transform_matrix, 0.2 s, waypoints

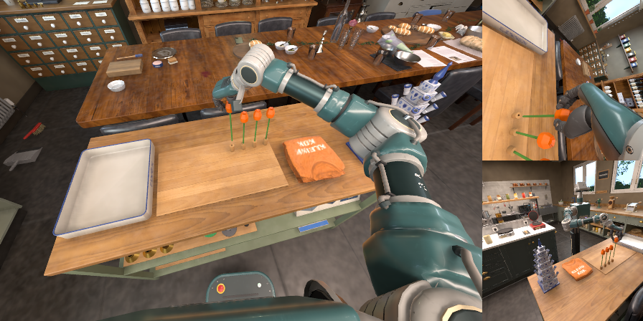R 641 -2 250, 31 -14 -94, 41 91 0, 21, tips 15 29 124, 24 61 125, 6 69 126, -10 43 56, -22 42 51. Base. Camera 128 -8 641, 58 -4 -81, -7 -100 0
matrix: -0.855 0.413 0.314 0.641 0.386 0.911 -0.145 -0.002 -0.346 -0.003 -0.938 0.250; gripper: 0.021; thumb: 0.015 0.029 0.124; index: 0.024 0.061 0.125; middle: 0.006 0.069 0.126; ring: -0.010 0.043 0.056; little: -0.022 0.042 0.051
base: 0.000 0.000 0.000

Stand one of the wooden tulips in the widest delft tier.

matrix: -0.855 0.413 0.314 0.641 0.387 0.911 -0.145 -0.002 -0.346 -0.003 -0.938 0.250; gripper: 0.006; thumb: 0.016 0.045 0.119; index: 0.023 0.057 0.124; middle: 0.006 0.059 0.122; little: -0.021 0.041 0.051
